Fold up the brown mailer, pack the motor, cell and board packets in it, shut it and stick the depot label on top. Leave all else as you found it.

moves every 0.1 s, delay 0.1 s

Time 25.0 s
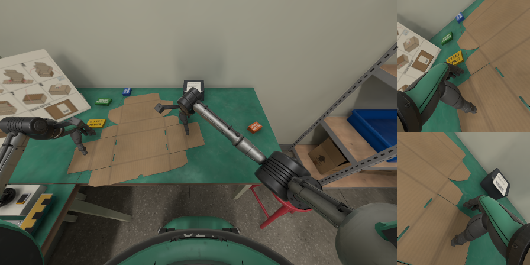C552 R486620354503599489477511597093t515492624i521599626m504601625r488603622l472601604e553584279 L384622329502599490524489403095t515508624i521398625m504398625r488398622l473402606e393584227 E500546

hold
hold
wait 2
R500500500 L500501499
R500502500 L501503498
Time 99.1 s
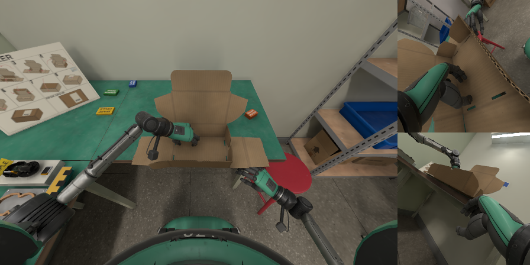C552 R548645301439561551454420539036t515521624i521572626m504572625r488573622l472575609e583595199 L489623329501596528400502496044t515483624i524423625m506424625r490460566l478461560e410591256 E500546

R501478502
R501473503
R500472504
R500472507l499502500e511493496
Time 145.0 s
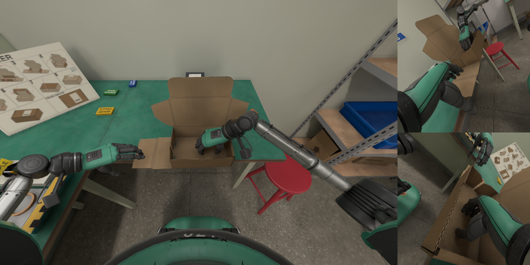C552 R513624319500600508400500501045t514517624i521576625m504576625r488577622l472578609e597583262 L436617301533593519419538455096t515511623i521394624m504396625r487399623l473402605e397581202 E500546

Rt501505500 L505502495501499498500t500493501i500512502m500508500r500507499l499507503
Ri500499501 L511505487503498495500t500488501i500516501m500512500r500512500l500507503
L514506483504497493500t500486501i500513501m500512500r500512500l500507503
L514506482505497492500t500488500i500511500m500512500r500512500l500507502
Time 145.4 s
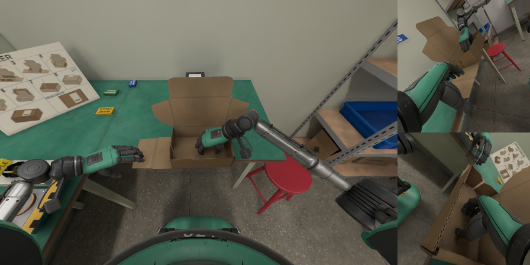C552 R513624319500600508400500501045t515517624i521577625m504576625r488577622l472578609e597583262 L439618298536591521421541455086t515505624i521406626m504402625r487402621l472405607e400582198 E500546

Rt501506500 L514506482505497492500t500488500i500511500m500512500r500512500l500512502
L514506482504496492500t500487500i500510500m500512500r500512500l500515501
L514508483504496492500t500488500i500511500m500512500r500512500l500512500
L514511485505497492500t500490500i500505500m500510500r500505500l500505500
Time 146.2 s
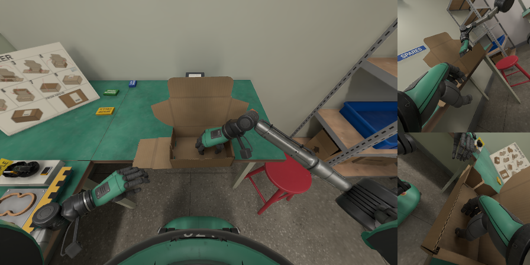C552 R513624320500600508400499501044t515517624i521576626m504576625r488577622l472578609e597583262 L451626285552577538438564455039t515481625i521427626m504426625r487426622l472425609e423584181 E500546

Rt501506500 L505522500504498495500t500499500e506506504
L505522501503498495500e498504506
Ri500499500 L504523501503498495500e500506507
L503523501503498496500e502507508
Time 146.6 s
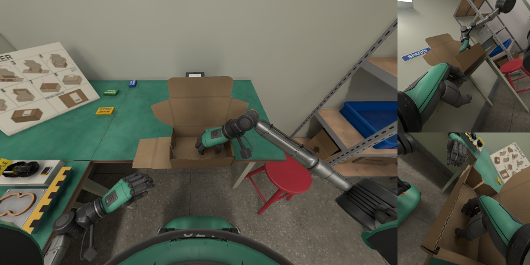C552 R513624320500600508400500501044t515517624i521577626m504576625r488577622l472578609e597583262 L454635284557569544445572458037t515480625i521428626m504427625r487427622l472425609e427587183 E500546

L504523501503499496500e499507509
L504522501504499495500e501508511
L504516508
L505507519501499499500
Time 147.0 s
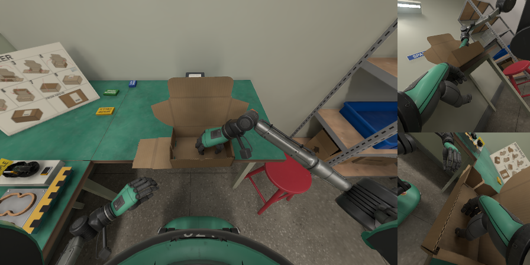C552 R513624320500600508400500501044t515517625i521576626m504576625r488577622l472578609e597583262 L455645284561562549451578461036t515479625i521428626m504427625r487427622l472425609e427590187 E500546

L504502526
L504500527500500499500
L504500527
L504500526
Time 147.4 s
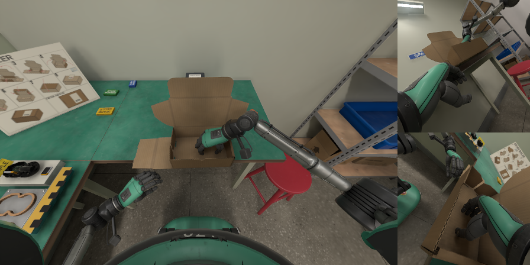C552 R513624320500600508400500501044t515517625i521576626m504576625r488577622l472578609e597583262 L458646294562560550453580462036t515479625i521428626m504427625r487427622l472425609e428595194 E500546

L503500519
hold
hold
R501510500 L500489501
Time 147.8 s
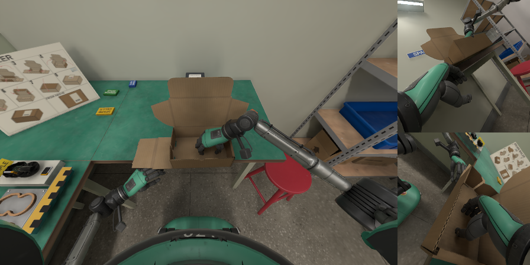C552 R513624320500600508400500501044t515517625i521576625m504576625r488577622l472578609e597583262 L459646301562560550453580462036t515479625i521428626m504427625r487427622l472426609e428598200 E500546

L500477502e493494490
Ri500499499 L500472502l500499500e491493489
L501470503l499495500e493493491
Rt502506499 L501471506501500499500l498495500e493495495
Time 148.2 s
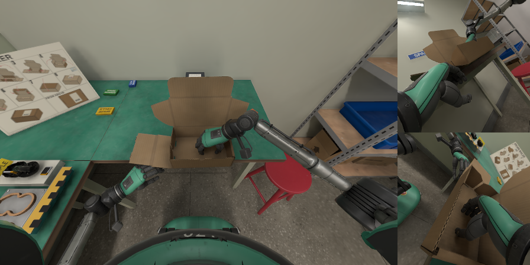C552 R513623319500600508400500501044t515517625i521576625m504576625r488577622l472578609e597583262 L459638301562561550453579461036t515479625i521428626m504428625r487427622l474429609e425595196 E500546

R501510500i500499500 L501472509501501499500l497494500
L502474510501504499500l498497500
Ri500499501 L503474510501506499500m499498500l499500500
Rt502506500 L504475512501509498500l500502500
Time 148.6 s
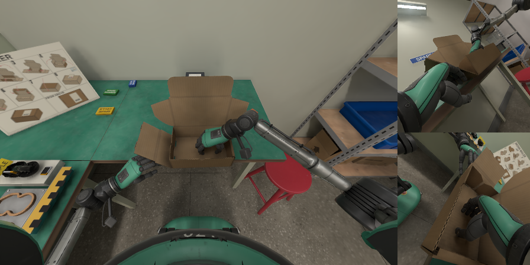C552 R513624319501600508400500501044t515517624i521576625m504576625r488577622l472578609e597583262 L459626304563559550453581463035t515479625i521428626m504429625r487427622l472423609e422594196 E500546

L506475514501513498500m500498500
Ri500500501 L506476515500517499500i500498500
L506477516500519500500
L507480516500520501500i500497500m500501500
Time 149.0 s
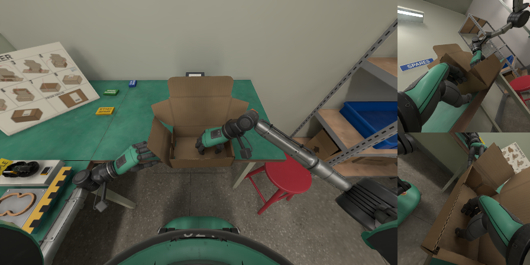C552 R513623320500600508400500501044t515517624i521575625m504576625r488577622l472578609e597583262 L462615309573557538449582474035t515479625i521430625m504427625r487427622l472425609e414595206 E500546

Ri500501500 L509483517499520502500i500496500
L514487515499518503500
Ri500502500 L519491513499515504500i500496500
L523495511499512505500e498497533
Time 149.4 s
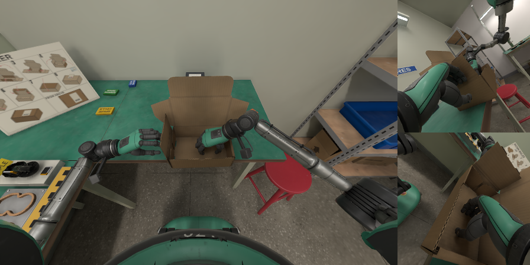C552 R514623319500600508400500501044t515517624i521575625m504576625r488577622l472578609e598583261 L467608314579559515442581490036t515479625i521429625m504428625r487427622l472425609e407595226 E500546

L525498509499508505500i500495501e500497526
Ri500502501 L519500506499504503500i500491502m500497501
Li500493502m500496501
Li500501500m500495502
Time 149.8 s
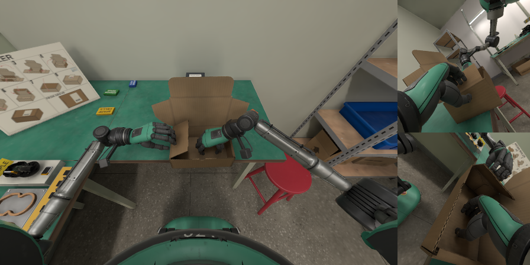C552 R514624320500600508400500501044t515517624i521575625m504576625r488577622l472578609e598583262 L475606317577564503436577498036t515479625i521426625m504431624r487427622l472425609e407594238 E500546

R501511500t502506500 Li500503500
Ri500503500 L502503501500499502500m500496502
L506505502500499509500m500496502
L509507504499499518500i500501500
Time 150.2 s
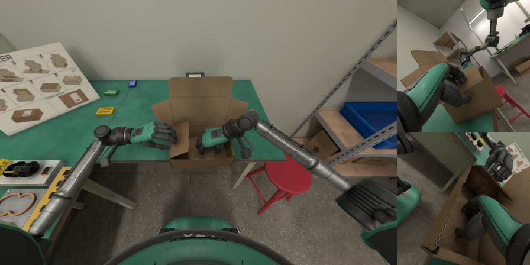C552 R514624320500600508400500501043t515518624i521575625m504576625r488577622l472578609e598583262 L476606317576565503435576498036t515479625i521427626m504428625r487427622l472425609e406594238 E500546

L509507505500499522500
L507507505501498522500
L506507505502497521500m500501500
Rt502505500 L506506506503497521500m500502499
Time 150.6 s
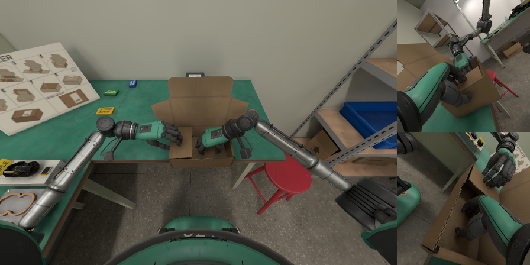C552 R514624320500600508400500501043t515518624i521576625m504576625r488577622l472578609e597583262 L478609318554584505416554497038t516479625i521428626m504424627r487427622l472425609e401590242 E500546

L506505506505497521500t499499500m500503499
Rt502504500 L505506507507498521500
Ri499502501 L504507507508498520500
L503508508510498519500
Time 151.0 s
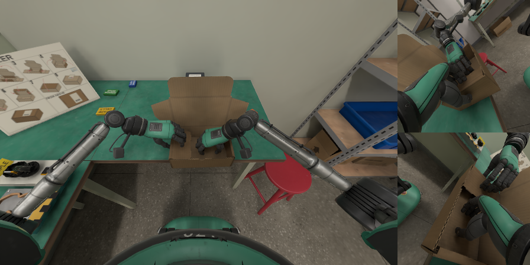C552 R514624320500600508400500501043t515518624i521576625m504576625r488577622l472578609e597583262 L479612320525596513404526497038t516480625i521427626m504427626r487427622l472425609e398585248 E500546

L499510511513498517500
Rt502504500i500503501 L495512513516499514500t498498499
L493513514518499511500t499499500
Rt502503500 L492514514520500509500i499503499
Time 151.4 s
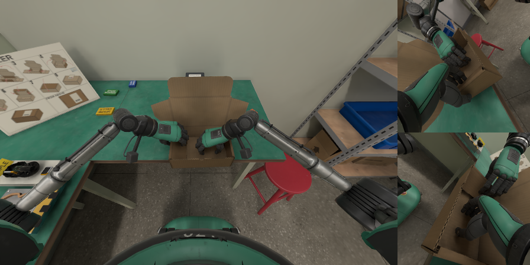C552 R513624320500600508400500501043t515518624i521576626m504576625r488577622l472578609e597583262 L478615324501595531400502496036t515478624i521426626m504427626r487427622l472425609e398584251 E500546

L494515513521501508500t501501500
Ri500503500 L497514512520501506500
L499509508512501503500
L498505505i500504500
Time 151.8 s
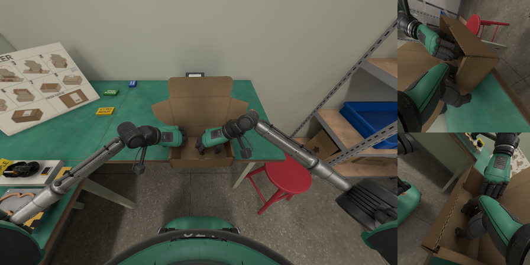C552 R513624320499600508400499501043t515518624i521576626m504576625r488577622l472578609e597583262 L476620330491581558400492496037t515479624i521426625m504428626r487427622l472425609e397585246 E500546

R500511500t502502500i500503500 L498503504501500501500
L498503503
Li500505500
Lt500498500i500501500m500503500r500503500l500504500
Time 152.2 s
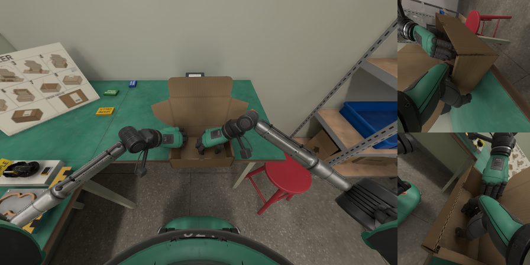C552 R513624320500600508400500501043t515518624i521576625m504576625r488577622l472578609e597583262 L477620331491578562400492496037t515479624i521426625m504428626r487427622l472425609e396585245 E500546

L497502503499499499500t500495500i501500500m500506500r500505500l500506500
Rt503502500 L496502503499499498500r500505500l500506500
L496501503499500498500t500496500m500501499r500505500l500505500
Rt503501501i500503501 L496500503499500498500t500496500i499500500r500505500l500505500
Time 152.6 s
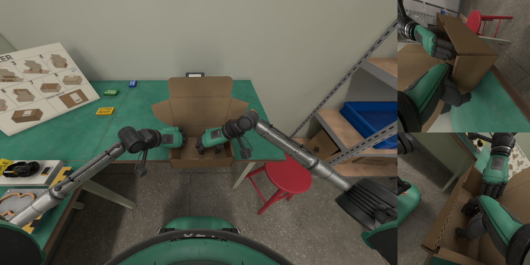C552 R513624320500600508400500501043t515518624i521576625m504576625r488577622l472578609e597583262 L476620331492578562400493496033t515475624i521425625m504429626r487432622l472431609e396585244 E500546

L496500503499500497500m500501499r500505500l500505500
L496500503500499497500t500496500r500500499l500505500
L496500503500499497500t500497500m500501499r500500499l500505500
L497499503499499497500t500497500i501500500l500505500
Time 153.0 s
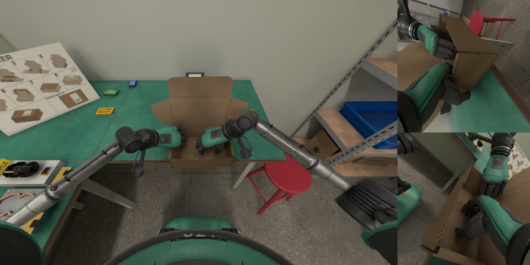C552 R513624320500600508400500501043t515518625i521576626m504576625r488577622l472578609e597583262 L476620331495579562400497496030t515471624i521424625m504428626r487433622l472437609e395584244 E500546

L497498503t500497500r500501500l500505500
L498497502500500499500t500497500m500501500r500501500l500499500
L498496502t500497500l500499500
Rt502501500i500504500 L498496502t500497500i499501500
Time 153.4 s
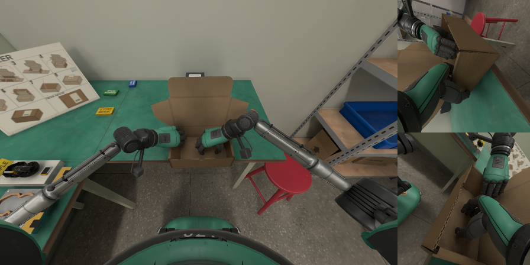C552 R513624320500600508400500501043t515518625i521576626m504576625r488577622l472578609e597583262 L476619331497579561400499496027t515467624i522423625m504427625r487432622l472440609e394583243 E500546

R501510500 L499499502t500497500i499501500m500501500
Rt502501500 L499501502t500497500
L499503502t500497500
Rt502500500 L499504502t500497500
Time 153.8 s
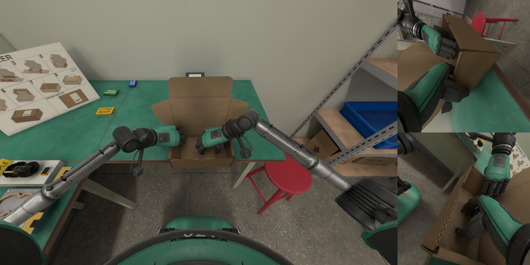C552 R513624320500600508400500501043t515518624i521576625m504576625r488577622l472578609e597583262 L475619331498579562400500496024t515464624i521423626m504426626r487432622l472439609e394583243 E500546

Ri500504501 Lt501492497i500506499m500504499r500499500l500490500
Lt502481492i500512498m500507498
R501511500 Lt504473486i500516497m500509497r501501499
Lt503474487r501503499
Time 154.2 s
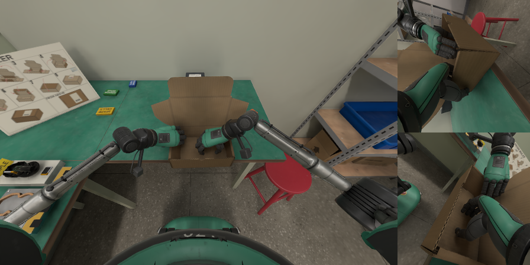C552 R513624320500600508400500501044t515517624i521575625m504576625r488577622l472578609e597583262 L475619331498579562400500496020t515461624i521425625m504428625r487431622l472431609e394583243 E500546

Lm500509498r501506498l500502500
Ri500506500 Lt503475488r500505499l500502500
L501501501
Ri500506501 L501499500l500499500
L501498500
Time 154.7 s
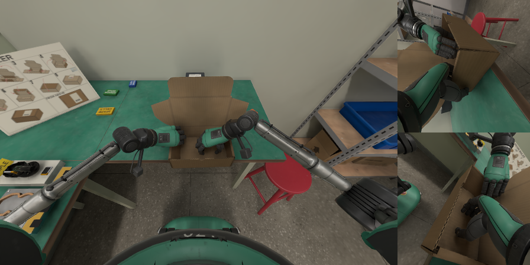C552 R514624320500600508400500501044t515518624i521576625m504576625r488577622l472578609e597583262 L475619331498579562400500496018t515461623i521426625m504429625r487432621l472431609e394583243 E500546

L502497501499500500500
Rt502501501i499506501 L502498500
R501510499 L501500500r500502500l500501500
L501502500
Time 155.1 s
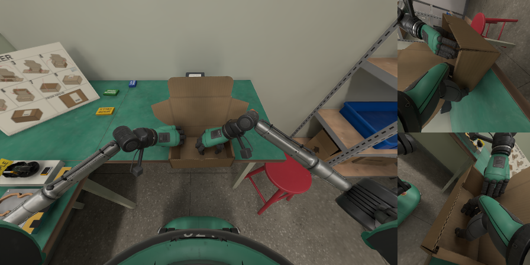C552 R514624320500600508400500501044t515517624i521576626m504576625r488577622l472578609e597583261 L475619331498579561400500496018t516461623i521426625m504429625r487433621l472430609e394583243 E500546

L501503500
L501503500
Lr500501499l500499500
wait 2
Ri500506500 L501502500499499497500r501504499
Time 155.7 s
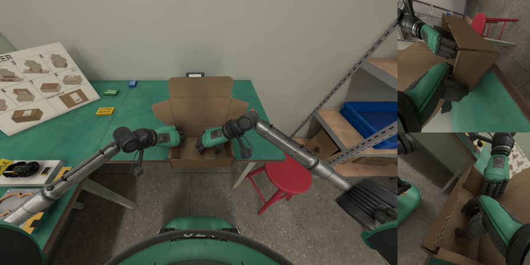C552 R514624320500600508400500501044t515517625i520576626m504576625r488577622l472578609e597583262 L476619331498579562400500496018t515461623i521426625m504429625r487432621l472430609e394583243 E500546

L500502500499499494500
Ri501505500 L500501500499500492500
L500500500500500492500
L500499500500500492500
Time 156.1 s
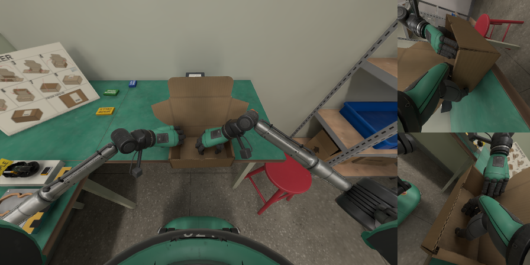C552 R514624320500600508400500501045t515517625i521578625m504576625r488577622l472578609e597583262 L475619331503579561400507496018t514461623i521427625m504429625r488432621l472430609e393582242 E500546

L500498500500500492500
Ri500503500
Lt506475488i499510497r500506498l500501500
Ri500502500
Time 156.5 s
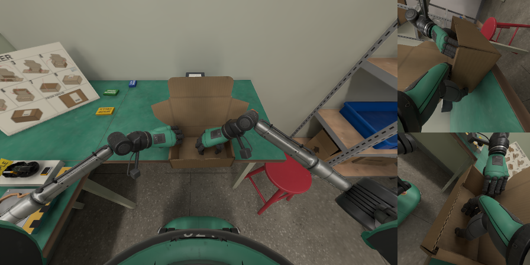C552 R514624319500600508400500501045t516517625i521578625m504576625r488577622l472578609e597583262 L475619331510578561401516496015t514460623i521430625m504430625r488431622l472430609e391580240 E500546

hold
Rt501500500
Li500508498
Ri500501501 Ll500499500
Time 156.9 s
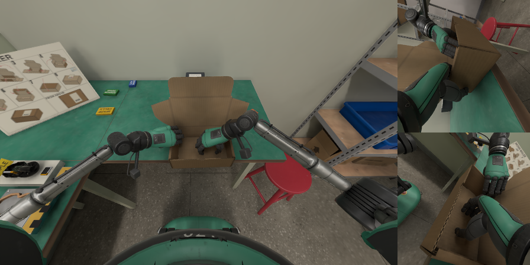C552 R514624319501600508400501501045t515517625i521578625m504576625r488577622l472578609e597583262 L475619331510578561401516496013t514459623i521431624m504431625r487432621l472430609e391580240 E500546

Rt501501500
L502498500500500498500
Rt501502500 L501497500500500496500l500501500
L500496500501500495500i499507498
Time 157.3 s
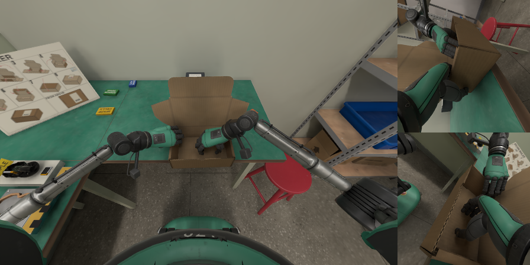C552 R513624319500600508400500501045t515516624i521577625m504576625r488577622l472578609e597583261 L475619331511578561401516496013t515459623i521431624m504431625r487432621l472430609e391580240 E500546

L500496500501500494500t506477489
Rt501503500 L500495500501499494500t506476489i499508498m501508497l500502500
Ri501501500 Li500508498
hold
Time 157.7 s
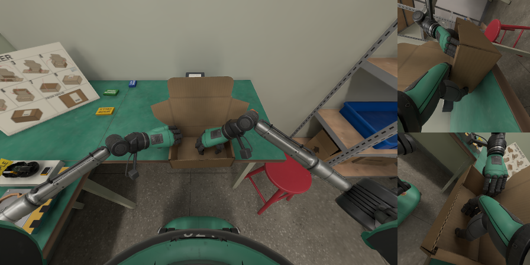C552 R513624319500600508400500501045t515517624i521577626m504576625r488577622l472578609e597583261 L474619331516577562403523496011t515458623i520432624m504431625r487431621l472430609e389579238 E500546

L501497501500500498500
Rt500503500 Li500505499m499506498
hold
Ri500500501 L501497501
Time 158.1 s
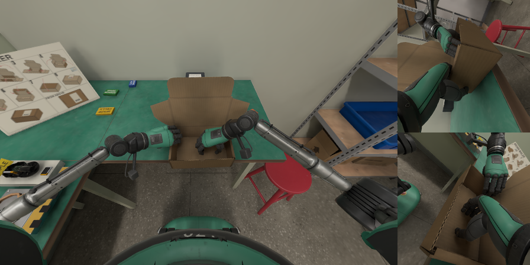C552 R513624319500600508400500501045t515517624i521577625m504576625r488577622l472578609e598583261 L474619330517577562403524497009t515458623i521434624m505433625r488431621l473429610e389578238 E500546

hold
L500498501500499499500
Ri500499500 L499498501
L498499501500499500500
L497499501t506476488i499507498m500508497
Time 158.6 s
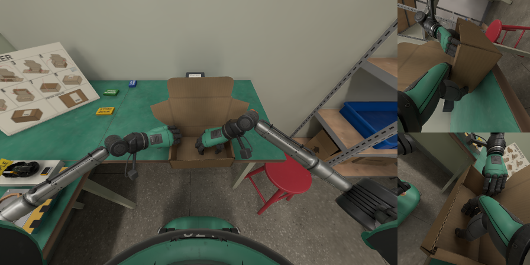C552 R513624319499600508400499501045t515517624i521577626m504576625r488577622l472578609e597583261 L474619331516577562403523496009t515457623i521434624m504433625r488431621l473429610e389578238 E500546

Rt500504501 Lt506476489r500507498l499504499
hold
hold
Ri500498500
